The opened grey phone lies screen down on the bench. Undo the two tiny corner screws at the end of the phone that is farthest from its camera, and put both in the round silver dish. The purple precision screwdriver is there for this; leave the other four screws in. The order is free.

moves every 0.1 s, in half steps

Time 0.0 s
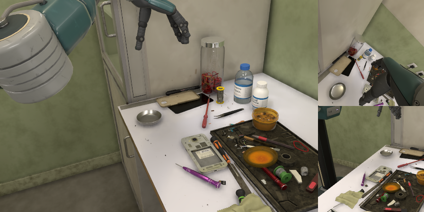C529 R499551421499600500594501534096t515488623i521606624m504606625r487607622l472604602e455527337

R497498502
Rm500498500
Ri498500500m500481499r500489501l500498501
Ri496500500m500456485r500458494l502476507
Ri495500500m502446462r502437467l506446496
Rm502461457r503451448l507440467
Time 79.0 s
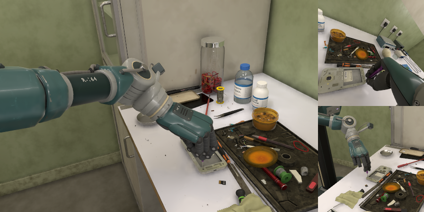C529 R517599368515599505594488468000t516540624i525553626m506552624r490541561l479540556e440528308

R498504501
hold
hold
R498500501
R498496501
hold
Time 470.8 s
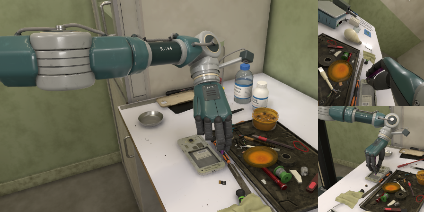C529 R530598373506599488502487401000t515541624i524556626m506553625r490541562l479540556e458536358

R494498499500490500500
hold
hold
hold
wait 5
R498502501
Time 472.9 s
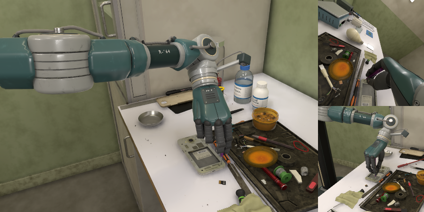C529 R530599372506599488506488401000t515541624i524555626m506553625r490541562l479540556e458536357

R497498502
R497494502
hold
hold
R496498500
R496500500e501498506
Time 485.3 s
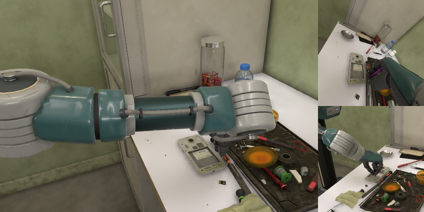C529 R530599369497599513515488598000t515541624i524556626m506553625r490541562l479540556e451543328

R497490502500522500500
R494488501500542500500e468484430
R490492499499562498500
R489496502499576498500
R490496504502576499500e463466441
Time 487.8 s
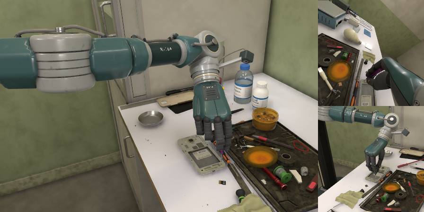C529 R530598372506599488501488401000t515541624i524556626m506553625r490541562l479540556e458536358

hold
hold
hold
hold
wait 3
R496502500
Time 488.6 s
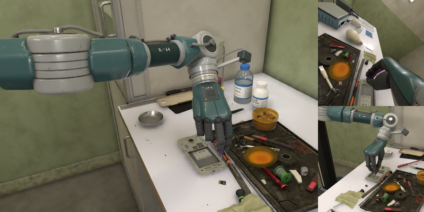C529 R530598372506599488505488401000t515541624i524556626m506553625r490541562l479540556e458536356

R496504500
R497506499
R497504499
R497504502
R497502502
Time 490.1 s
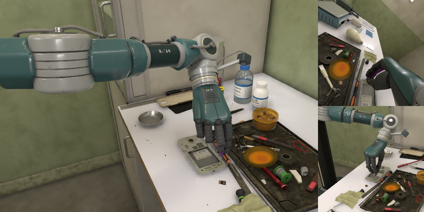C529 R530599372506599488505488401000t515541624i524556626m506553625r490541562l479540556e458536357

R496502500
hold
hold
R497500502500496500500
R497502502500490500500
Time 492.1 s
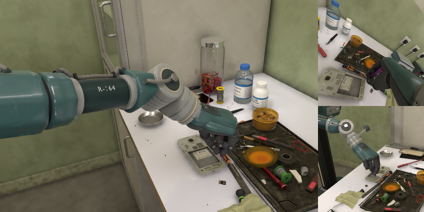C529 R528599370511599507597488519000t515542624i524556626m506553625r490541562l479540556e441530309

R497506495500442500500
R498506497500448500500
R501506497500450500500
R501506497500452500500
R501506497498452501500
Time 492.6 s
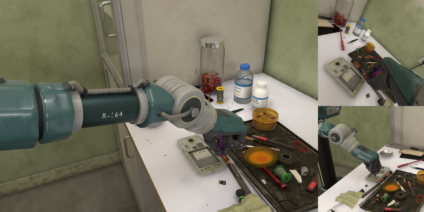C529 R528599370507599511580488558000t515541624i524556626m506553624r490541562l479540556e439531307

R499506498498444501500e509554514
R499506498498434501500
R501506497500426500500
R502506499500422500500
R500506500500430500500
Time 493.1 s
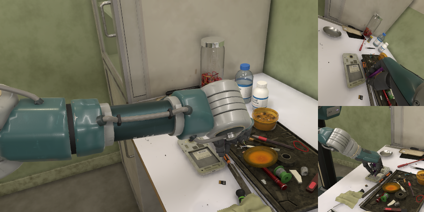C529 R529599369500599513535488593000t515541624i524556626m506553625r490541562l479540556e445541316

R498506501500446500500
R497506502498466501500
R494506501498484501500
hold
hold
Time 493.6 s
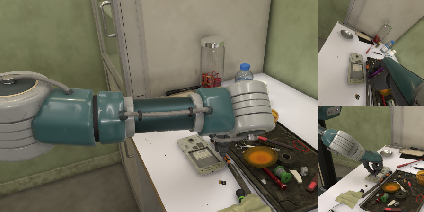C529 R530599369497599513515488598000t515541624i524555626m506553624r490541562l479540556e451543328

hold
hold
R497498502
R497492502498502501500
R497490502500520500500
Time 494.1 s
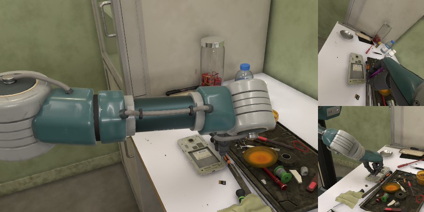C529 R530599369497599512517488598000t515541624i524555626m506553625r490541562l479540556e451543328

R494490501499542498500
R490492499499564498500e451480410
R489494502500578500500e452468419
R490496504502578499500e459460438
R492496505502568499500e478462464
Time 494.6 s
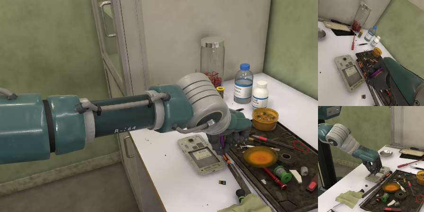C529 R528598369505599511567489573000t515541624i524556626m506553625r490541562l479540556e441537309

R494496506502558499500e487466480
R494498506502554499500e492470491
R495498503502552499500e500470500
R495496503502552499500
R496498505500554500500
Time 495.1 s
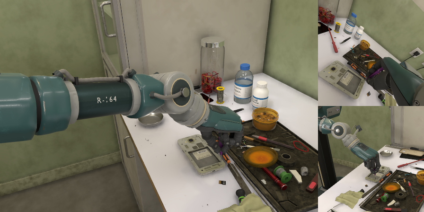C529 R528598370510599509593488536000t515541624i524555626m506553625r490541562l479540556e439529306

R496498505500554500500
R497498507500560500500e516496521
R497498507502578499500
R499498510502596499500
R499496510502606499500e553502585
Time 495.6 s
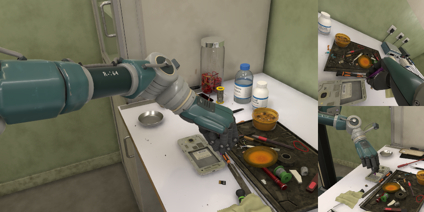C529 R528598371513599502595488472000t515541624i524555626m506553625r490541562l479540556e444528314

R501498509500608500500e556500604
R503498508500608500500
R503498508500608500500
R501498506501608502500
R501500506501602502500e530526635
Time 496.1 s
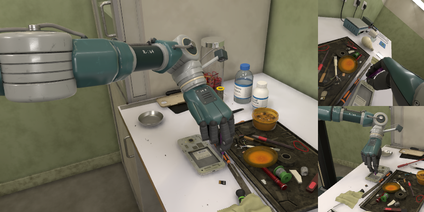C529 R529598372510599491534488407000t515541624i524555626m506553625r490541562l479540556e456531341

R500500504499584503500
R499498506500558500500
R496500500500524500500
R494498499500498500500
hold
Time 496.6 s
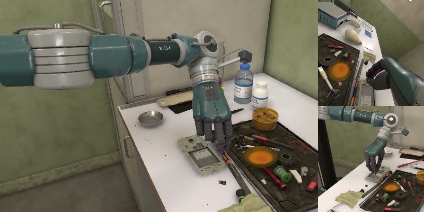C529 R529598372506599488504488401000t515541624i524555626m506553625r490541562l479540556e458535357

R497498502500494500500
hold
hold
hold
R497502499
R497506499
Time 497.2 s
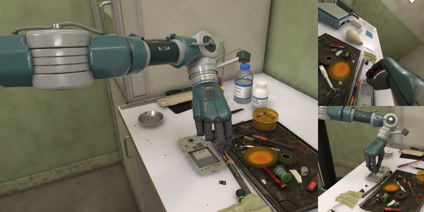C529 R530598372506599488506488401000t515541624i524555626m506553625r490541562l479540556e458535356

R497506502
R497504502
R497502502
R497502499
hold
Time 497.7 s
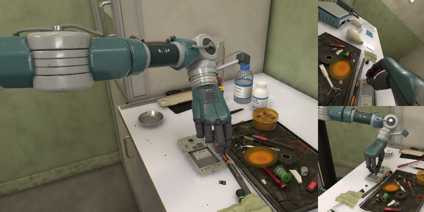C529 R530599372506599488506488401000t515541624i524555626m506553625r490541562l479540556e458536356

hold
R496502500500486500500
R494504499500468500500
R493504497500448500500
R492504495498434501500
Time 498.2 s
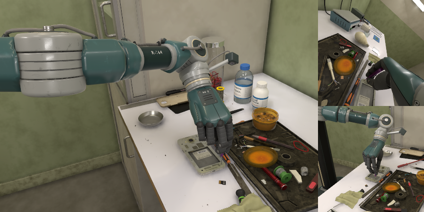C529 R529599372509599490530488405000t515541624i524555626m506553625r490541562l479540556e458534349

R491504496498424501500e481480413
R491504496500422500500e477482411
R492504495500422500500e471484412
R492504495500422500500e468494416
R495504496498422501500e463496422
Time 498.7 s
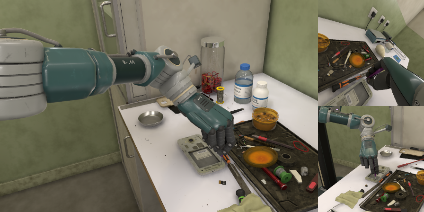C529 R528599371513599497582487444000t515541624i524556626m506553625r490541562l479540556e451529327

R494504494498422501500
R494504494498422501500
R496504493500422500500e461500437
R497506495500422500500e467496452
R497506495498424501500
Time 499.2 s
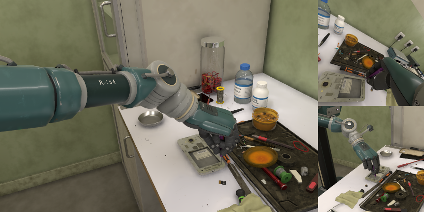C529 R528599370512599506599488507000t515542624i525556626m506553625r490541562l479540556e442528311

R498506497498432501500
R498506497500442500500e492490491
R500504496500448500500
R500504496500450500500
R501506497500452500500e500542496
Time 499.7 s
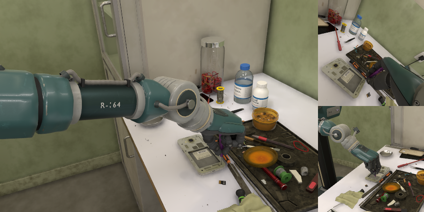C529 R528599370508599510584488552000t515541624i524556626m506553625r490541562l479540556e440527308

R499506498500452500500
R499506498498444501500e507564512
R499506498498434501500
R499506498499426503500
R500506500500424500500
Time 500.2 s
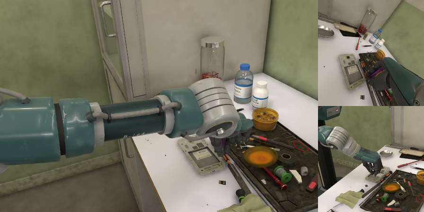C529 R529599369501599512547488588000t515542624i525556627m506553625r490541562l479540556e443540312

R501506502500430500500
R498506501500444500500
R497504502500464500500
hold
R494504501498496501500
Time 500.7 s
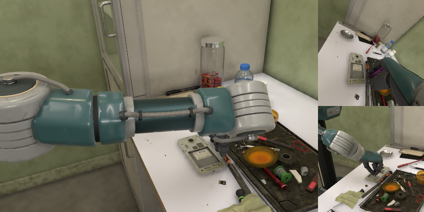C529 R530599369498599513515487598000t515541624i524556626m506553625r490541562l479540556e451543327

hold
hold
hold
R497498502
R497492502500502500500
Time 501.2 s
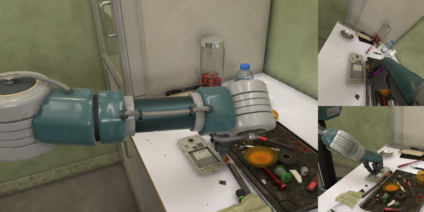C529 R530599369497599513515488598000t515541624i524556626m506553625r490541562l479540556e451543328

R497490502500520500500e484490467
R493488500500542500500e466486431
R490490499500564500500e456478414
R489496502499576498500
R492498505502576499500
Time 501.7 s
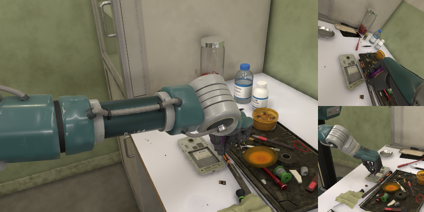C529 R529598369503599511557489581000t515541624i524556626m506553625r490541562l479540556e443539312

R493496507502566499500e475462464
R494496506502556499500e488460481
R494496506502552499500
R493500504500552500500
R495498503500552500500e504472507
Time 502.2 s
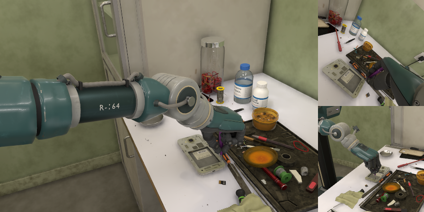C529 R528598370508599509588488545000t515541624i524556626m506553625r490541562l479540556e439530306

R496498505500552500500
R496496505502552499500
R496498505502556499500
R497498507500572500500e527502535
R498498508500590500500
